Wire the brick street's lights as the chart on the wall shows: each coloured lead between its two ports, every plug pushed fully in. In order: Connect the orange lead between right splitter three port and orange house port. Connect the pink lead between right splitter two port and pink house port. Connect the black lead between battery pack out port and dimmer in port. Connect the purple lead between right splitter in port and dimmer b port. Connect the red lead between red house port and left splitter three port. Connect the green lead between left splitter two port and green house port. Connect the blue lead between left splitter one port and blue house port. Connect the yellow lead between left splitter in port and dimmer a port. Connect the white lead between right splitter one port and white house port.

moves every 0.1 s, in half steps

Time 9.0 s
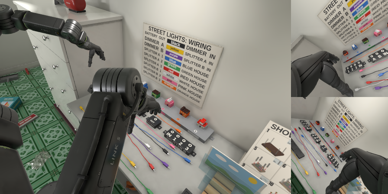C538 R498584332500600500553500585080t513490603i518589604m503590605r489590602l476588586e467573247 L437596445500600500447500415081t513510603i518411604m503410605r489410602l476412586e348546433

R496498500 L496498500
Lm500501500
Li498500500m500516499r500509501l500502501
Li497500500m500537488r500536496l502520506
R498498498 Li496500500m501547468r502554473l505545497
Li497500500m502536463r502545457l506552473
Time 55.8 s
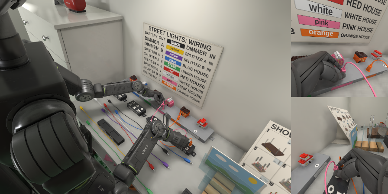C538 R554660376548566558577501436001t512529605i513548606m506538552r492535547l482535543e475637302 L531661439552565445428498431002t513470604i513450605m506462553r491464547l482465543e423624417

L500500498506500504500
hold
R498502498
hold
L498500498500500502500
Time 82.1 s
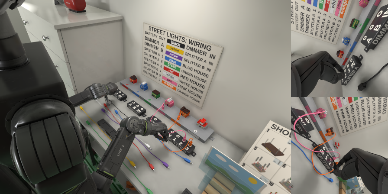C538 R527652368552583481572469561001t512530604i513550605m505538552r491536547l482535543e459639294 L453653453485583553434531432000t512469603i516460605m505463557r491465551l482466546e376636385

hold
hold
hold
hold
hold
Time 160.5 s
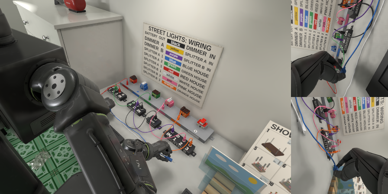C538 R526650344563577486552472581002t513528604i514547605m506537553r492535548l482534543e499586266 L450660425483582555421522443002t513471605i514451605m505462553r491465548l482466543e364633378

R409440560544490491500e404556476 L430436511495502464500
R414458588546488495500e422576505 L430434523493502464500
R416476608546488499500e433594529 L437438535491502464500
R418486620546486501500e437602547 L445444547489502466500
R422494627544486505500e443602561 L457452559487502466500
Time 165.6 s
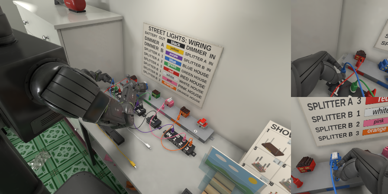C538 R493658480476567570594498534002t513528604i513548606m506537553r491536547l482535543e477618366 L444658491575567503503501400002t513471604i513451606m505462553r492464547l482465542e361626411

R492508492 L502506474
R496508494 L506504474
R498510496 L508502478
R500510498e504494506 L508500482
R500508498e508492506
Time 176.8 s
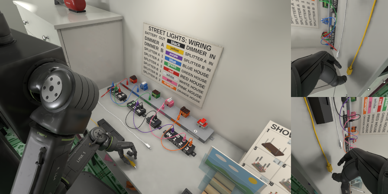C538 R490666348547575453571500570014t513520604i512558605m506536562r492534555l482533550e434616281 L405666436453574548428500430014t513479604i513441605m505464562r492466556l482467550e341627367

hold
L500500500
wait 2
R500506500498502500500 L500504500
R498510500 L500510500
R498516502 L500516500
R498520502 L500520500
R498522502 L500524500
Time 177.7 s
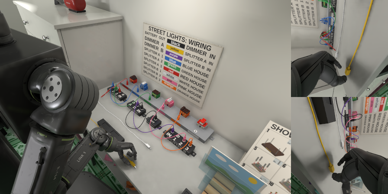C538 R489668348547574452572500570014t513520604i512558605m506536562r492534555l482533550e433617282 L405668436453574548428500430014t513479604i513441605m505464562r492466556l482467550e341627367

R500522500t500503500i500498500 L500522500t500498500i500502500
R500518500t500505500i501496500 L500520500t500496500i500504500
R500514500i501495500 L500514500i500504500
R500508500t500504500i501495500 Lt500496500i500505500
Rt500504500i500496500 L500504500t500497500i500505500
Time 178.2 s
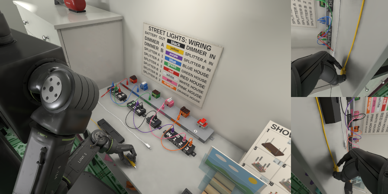C538 R489671348547574452572500570008t513525604i513554605m506536562r492534555l482533550e434617283 L405671436453574548428500430009t513476604i513445605m505464562r492466556l482467550e342627367

Rt500504500i500496500 Lt499497500i500505500
Rt500504500i500496500 Lt499497500i500505500
Rt499504500i500495500 Lt500497500i501505500
Rt500502499i500498499 Lt500499500i500502500
Rt501506498i501493498m499500499r500500499l500500499 Lt501496499i501505498m500500499r500500499l500500499
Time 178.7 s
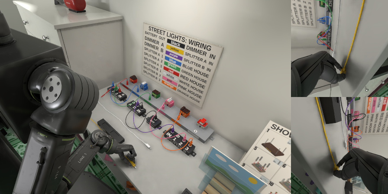C538 R489672348546574452572500570002t512528605i513550606m506536562r492534555l482533550e434617283 L405672436453574548428500430003t512473605i513450606m505464562r492466556l482467550e342627367

Rt501510496i502490496m500500497r500500497l501500498 Lt501491497i501509496m500500497r500500497l500500498
Lt501490497i502510496
Rt501511497i502490497m500500497l501500498 Lt501489497i502510497m500500497l501500498
Rm500500497r500500498l501500498 L500498500m500500497r500500498l501500498
R500492498504498498500t501510497r500500498 L500490500500500496500r500500498
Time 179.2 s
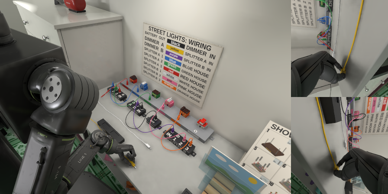C538 R489672348546574452572500570001t513529604i514549606m505536558r492534552l483533547e434617283 L405672436453574548428500430002t513471604i514451605m506463559r492466553l483467547e342627367

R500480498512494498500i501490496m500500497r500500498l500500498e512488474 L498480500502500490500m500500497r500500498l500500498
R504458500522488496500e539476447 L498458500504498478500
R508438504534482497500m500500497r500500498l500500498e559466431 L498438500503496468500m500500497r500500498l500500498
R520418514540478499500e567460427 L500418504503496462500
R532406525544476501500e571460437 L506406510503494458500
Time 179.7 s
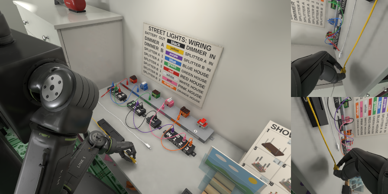C538 R490665349551579465567490573001t513529604i513549605m506537555r492533550l482533545e441613274 L405665436462579548430510429002t513471604i514451606m506463555r492467550l482467545e337626365

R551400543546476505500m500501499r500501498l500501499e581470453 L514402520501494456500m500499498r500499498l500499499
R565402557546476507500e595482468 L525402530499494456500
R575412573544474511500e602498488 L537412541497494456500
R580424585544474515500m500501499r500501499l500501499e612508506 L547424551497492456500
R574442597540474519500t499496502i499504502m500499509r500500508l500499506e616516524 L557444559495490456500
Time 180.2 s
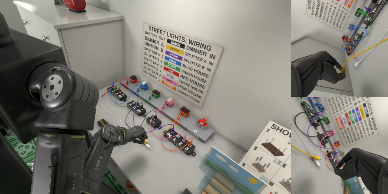C538 R503646362548588502555468577000t513534603i514543603m506538553r492534548l482534544e459610268 L411645442487587547440531426002t513471604i514451606m506462553r492466548l482466544e337626368

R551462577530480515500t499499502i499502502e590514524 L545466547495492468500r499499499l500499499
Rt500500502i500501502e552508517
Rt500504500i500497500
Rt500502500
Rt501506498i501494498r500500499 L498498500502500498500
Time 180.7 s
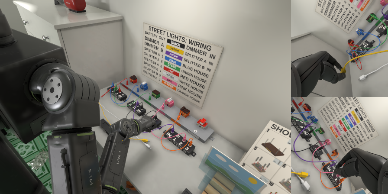C538 R509641372541590517550462578000t513534605i514545605m506536562r492534556l482533550e470611271 L417641448498589545448537423002t513471604i514451606m506462553r491465547l482465543e343629372

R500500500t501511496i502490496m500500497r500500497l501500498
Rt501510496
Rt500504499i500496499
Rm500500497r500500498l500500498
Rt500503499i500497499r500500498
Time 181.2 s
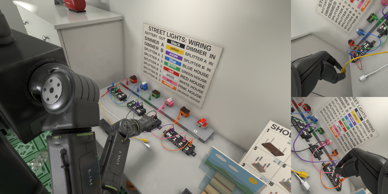C538 R509641372541589517550462578000t512535604i514544605m506536559r492534553l483533548e470611271 L417641448498589545448538424002t513471604i514451606m506462553r491465547l482465543e343629372

Lt502490497r500499500
Rl500501499
Ri501496499
R498498500498500498500t501502499i501498499m500500501
R498498502494498496500t501495500i500504500m500500503r500500502l500500501
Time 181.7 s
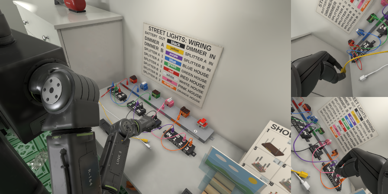C538 R509641372541589517550462578000t512535604i514544605m506536557r492534551l482534546e470612271 L417641448498589545448538424002t513471604i514451606m506462553r491464547l482465543e343629372

R494498506486496492500t500489500i498511500m500500505l500499503
R492500512476492486500t500488500i498512500
R488500518470490483500r500500502l500499502
R484500524464490481500l500500501
R482512526462488481500r500500502l500500501
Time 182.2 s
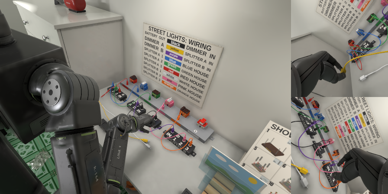C538 R508641373548588508544469584010t512523604i513556605m506536562r492534554l482533549e474615276 L417641448498589545448538424002t513471604i514451606m506462553r491464547l482465543e343629372

R481530528462488481500
R481556528462488483500e479542554
R481586528464488485500e467540553
R482602524464486487500
R484604518466486487500
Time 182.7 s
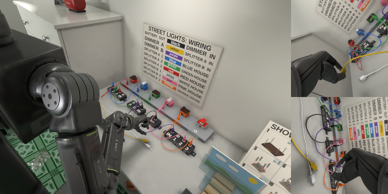C538 R505653379559580488534489593012t513522604i512556605m506536562r492534555l482533550e471623287 L417641448498589545448538424002t513471604i514451606m506462553r491464547l482465543e343629372

R490586512472488491500
R494564506482492494500
R496540502490496496500
hold
hold
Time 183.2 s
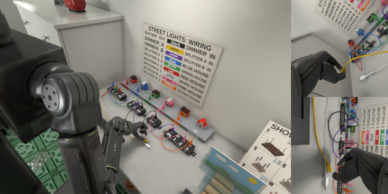C538 R504665380564574481529500596012t513522604i512556605m506536562r492534555l482533550e470625291 L417641448498589545448538424002t513471604i514451606m506462553r491464547l482465543e343629372

hold
hold
R500504500i500501500
R500510502500498502500
R500516502
R500520502
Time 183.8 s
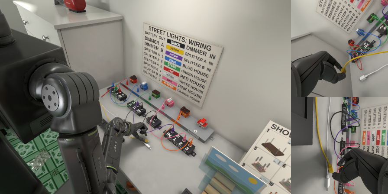C538 R504667380564574481528500596012t513522604i513557605m506536562r492534555l482533550e470625292 L417641448498589545448538424002t513471604i514451606m506462553r491464547l482465543e343629372

R500522500
R498522500
R498518500
R498514500
R500508504
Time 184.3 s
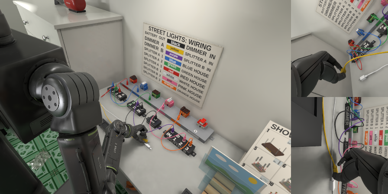C538 R504671381564575482528500596012t513522604i513557605m506536562r492534555l482533550e470626292 L417641448498589545448538424002t513471604i514451606m506462553r491464547l482465543e343629372

R502504506
R502502510
R502500510
R502500508
hold
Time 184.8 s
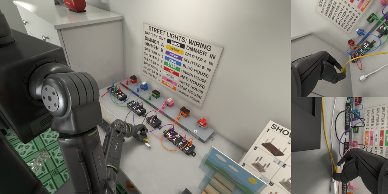C538 R504672382564575481528500596012t512522604i513557605m506536562r492534555l482533550e470627294 L417641448498589545448538424002t513471604i514451606m506462553r491464547l482465543e343629372

Rt500500501
Rt500502500i500498500
Rt500505500i500495500
Rt500506500
Ri500495500 Lt503490497
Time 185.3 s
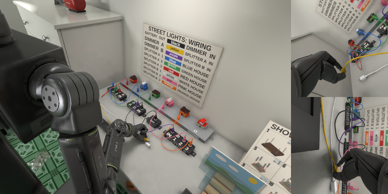C538 R504672383564575482528500596007t512525605i513554605m506536562r492534555l482533550e470627294 L417641448498589545448538424002t513471604i514451606m506462553r491464547l482465543e343629372

Rt501505500i501495500
Rt501505500i501495500
Rt501506500i501495500
Rt501504499
Rt501510497i501491497m500500499r500500499l501500499
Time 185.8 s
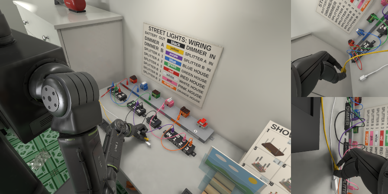C538 R504672383564575482528500596002t512528605i513550606m506536562r492534555l482533550e470627294 L417641448498589545448538424002t515471604i514451606m506462553r491464547l482465543e343629372

Rt502514495i502486495m500500497r500500497l501500498
hold
R498500496m500500497l500500498 Lt500490496
R498498494m500500497r500500498l500500498
R498498494r499500498
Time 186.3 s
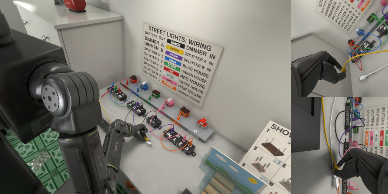C538 R504672382564575482528500596001t512530605i513549606m506537558r492534552l482533547e470627294 L417641448498589545448538424002t514471604i514451606m506462553r491464547l482465543e343629372

R498500494
Rm500500497r500500498l500501498
hold
R500498498
Rm500501498r500501498l500501498
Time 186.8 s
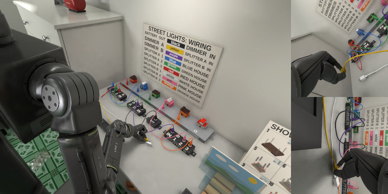C538 R504672382564575482528500596001t512530605i513549606m506537555r492534549l482534545e470626293 L417641448498589545448538424002t514471604i514451606m506462553r491464547l482465543e343629372

R500492498
R500484498
R500472500
R498464500r499501499
R498466500
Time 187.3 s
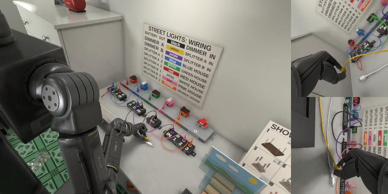C538 R504669382564575482528500596001t512530605i513549606m506538553r492535548l482535543e470626293 L417641448498589545448538424002t514471604i514451606m506462553r491464547l482465543e343629372

R500472498
Lt500491497
R500490500
hold
hold
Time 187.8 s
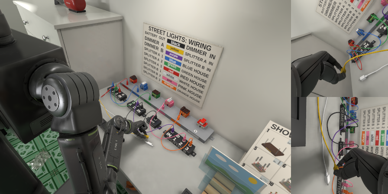C538 R504665382564575482528500596001t512530605i513549606m506538553r491536547l482535543e470626293 L417641448498589545448538424002t514471604i514451606m506462553r491464547l482465543e343629372

hold
R500490498504498502500 L498498500500500496500
R500476498508496508500 L498498500500498490500
R500450498518494516500 L496500498498498480500
R498426500524490526500e543472463 L496500498497498472500
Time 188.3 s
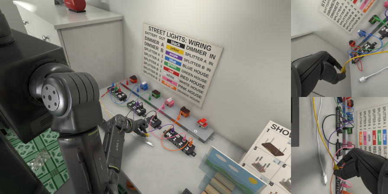C538 R504662382561578485526497596001t512530605i513549606m506538553r491536547l482535543e472625291 L417641448502589545450540423002t514471604i514451606m506462553r491464547l482465543e342628371

R490402510531488531500e551470469 L498500500495496466500
R478388524531488537500 L502498504493496462500
R463386547529488539500 L512500510491494462500
R451394569527488542500 L522500518491492462500
R444414593525488542500 L538500525489490462500e534514507
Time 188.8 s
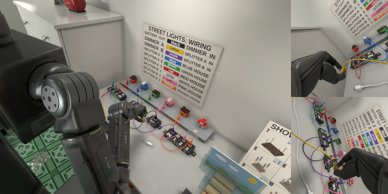C538 R497640390538592508521483596001t512530605i513549606m506538553r491536547l482535543e480622290 L419641449524588541465547419002t514471604i514451606m506462553r491464547l482465543e341628368

R440438611523490544500 L555500533489490462500e541518531
R442462625521492546500 L571500537487488462500e547520551
R446480635519492546500 L581500541485486464500e555520563
R451490641517492548500 L585500542483482464500e565518567
R453496643515492548500 L587500542481478466500e571516567
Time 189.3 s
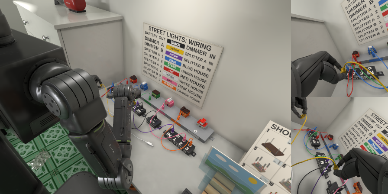C538 R486634415508597521522478595001t512530605i513549606m506538553r491536547l482535543e480630314 L434642457542583536485546412002t514471604i514451606m506462553r491464547l482465543e351631376

R457498643513492550500e502502624 L589498542481474466500e579512565
R465498637513494550500e516490614 L591498540479472466500e585508562
R478498622511496550500e530480597 L591498540479470466500e589502558
R494498604509496550500e541474579 L589498538477466466500e591496556
R514500582505496550500e543472563 L579498535479464468500e585492554
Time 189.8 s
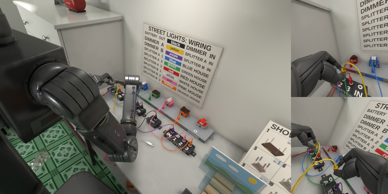C538 R480634440475593527525480595001t512530605i513549606m506538553r491536547l482535543e483628336 L453642466553577534513532406002t513471604i514451606m506462553r491464547l482465543e368633388

R527502564503496548500e539474551 L569496529479462470500e577488551
R535502547501498546500 L554496521479462472500e565486547
R537502537499498546500 L540498517479462472500e555484541
R533504527497498546500 L526504510481460472500e552488519
R528512521495498544500 L516514506481460472500e548490501
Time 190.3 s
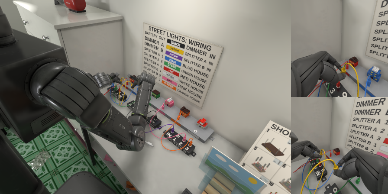C538 R485634449446580525528490595001t512530605i513549606m506538553r491536547l482535543e489624345 L462642470558571539543514411002t513471604i514451606m506462553r491464547l482465543e380630397

R520540516495496542500 L508536500484460474500e536494497
R516572512493496538500e514486518 L502556500486464476500e528494497
R510600508495498528500e508492514 L500566498490472482500e516496500
R506610504494500518500e500494512 L498566498494482490500e506496506
R502594500e498496508 L498552498t501491498i501511496e498496514
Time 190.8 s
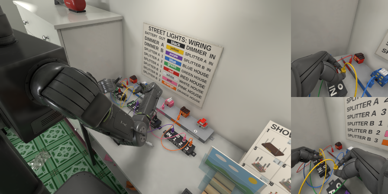C538 R487650452429568520527500596001t512530605i513549606m506538553r491536547l482535543e490622349 L464653471559567546561501421002t513471604i514451606m506462553r491464547l482465543e385630396

R498568496e504496506 L496536498498496498500e494496518
R498540496500500500500e508496502
L498508498t500490497
R500506498
hold
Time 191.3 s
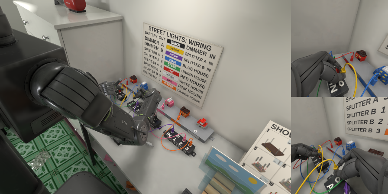C538 R487657451429567520527500596001t512530605i513549606m506538553r491536547l482535543e491621349 L463656471558567546562500421002t513472604i513452605m506462553r491464547l482465543e384629398

hold
hold
hold
hold
R498496498 L496498498
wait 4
R496502494500500502500 L502502494498500500500
